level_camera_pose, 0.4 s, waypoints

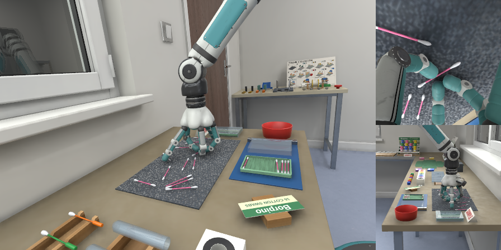R 14 244 574, 0 100 0, 69 0 -72, 13, tips 0 -15 132, 112 -37 129, 9 11 133, -9 12 133, -112 -36 129. Base. Camera 246, -3 25 97, 99 11 0
R504561393500600500569500428013t500500500i500500500m500500500r500500500l500500500 B500500500

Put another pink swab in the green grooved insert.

R503562393500600500569500427004t500505500m497496500r503496500 B501500500
